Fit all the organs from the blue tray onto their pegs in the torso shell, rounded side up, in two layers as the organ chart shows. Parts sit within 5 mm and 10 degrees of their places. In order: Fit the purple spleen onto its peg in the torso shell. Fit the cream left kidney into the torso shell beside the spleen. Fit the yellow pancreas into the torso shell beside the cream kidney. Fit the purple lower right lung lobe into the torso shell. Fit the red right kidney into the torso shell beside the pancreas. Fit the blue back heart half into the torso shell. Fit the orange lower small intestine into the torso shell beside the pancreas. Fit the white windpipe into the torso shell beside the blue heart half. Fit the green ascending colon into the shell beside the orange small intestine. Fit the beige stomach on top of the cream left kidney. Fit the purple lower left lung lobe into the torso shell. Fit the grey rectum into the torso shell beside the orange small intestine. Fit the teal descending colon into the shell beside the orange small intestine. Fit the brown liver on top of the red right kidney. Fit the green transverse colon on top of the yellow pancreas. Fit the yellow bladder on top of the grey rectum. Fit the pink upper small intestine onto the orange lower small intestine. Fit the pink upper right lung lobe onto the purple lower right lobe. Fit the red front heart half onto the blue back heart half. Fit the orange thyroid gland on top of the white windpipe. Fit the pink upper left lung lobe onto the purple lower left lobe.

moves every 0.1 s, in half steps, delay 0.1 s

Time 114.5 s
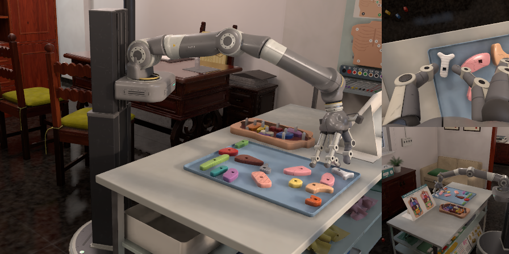C518 R638643604520594473419500442030t500472676i530623659m500526678r470622660e541551670

hold
R500500500498500500500r500504496
hold
hold
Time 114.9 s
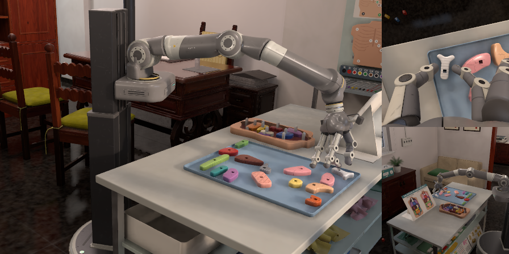C518 R639643604520594472418500443030t500472676i530624658m500526678r470622659e541553670

R496512503500502500500
R494524503
R496530503500502502500
R500526500
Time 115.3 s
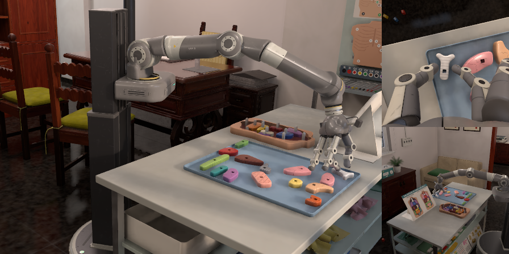C518 R638646604519594471417500444030t500472676i530624658m500526678r470622660e542554670

R500522500
R500516500
R500508500
hold
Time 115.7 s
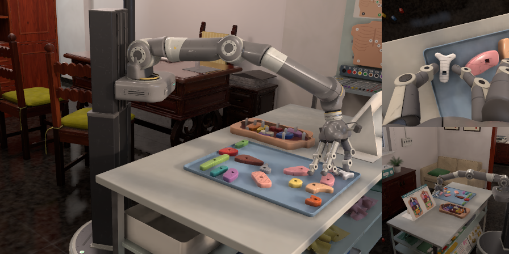C518 R638651604519594471417499444030t500472676i530624658m500526678r470622660e542558670

hold
R500502500t500505500i500501499m500495500r500503497
hold
Rm500494500
Rt500505500m500494500
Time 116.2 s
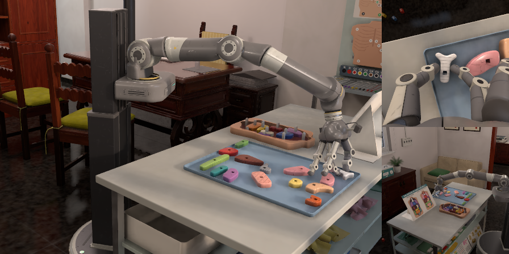C518 R638651604519594471417500444024t500474676i530623659m500522678r470621660e542558670

Rt500505500m500499500
Rt500504499m500495498r500503497
R498502498t500508497i500498501m500487495r500500499
R498498498500500500500t500513494i500494505m500479491r500496503
R498486500t500513494i500492506m500479491r500494505
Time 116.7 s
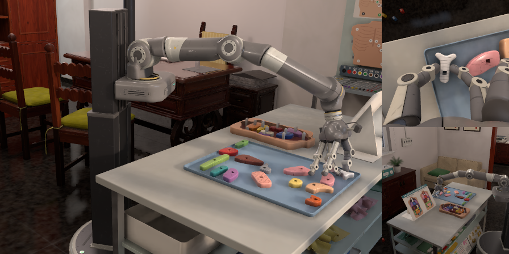C518 R638650604519594472417500444021t500476676i530623659m500520678r470620661e542558670

R497472504500496500500t500510497i500493505m500485495r500494504
R486458516500484500500t500506499i500495503m500490497r500496503
R476448529500472500500i500499501r500497502
R465452543500460500500t500507498m500487496r500495503
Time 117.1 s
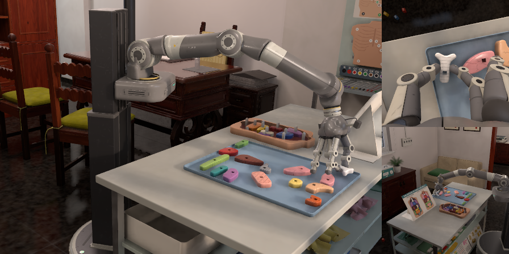C518 R637646606521594473420500440019t500477676i530607671m500520678r470611668e541549671

R461464552500450502500t500509497i500503498m500485495r500497502e452396490
R459472554500446502500t500511496m500483493r500497502
R454478563500434500500t500512496m500482493r500497502
R446486580502418500500t500513495m500480492r500498501
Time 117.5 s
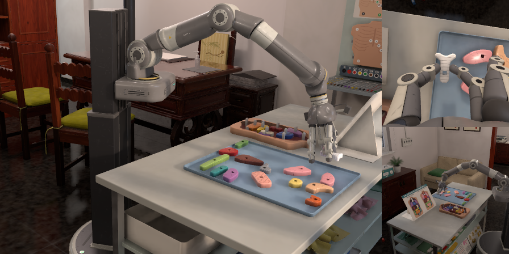C518 R630638615528594479442499419019t500477676i530607671m500519678r470607671e531526670

R447492586502406502500t500514495m500479491
R455496585502402502500r500499500
R463500584502404502500r500498501
R470500581502404502500r500497502e463518438
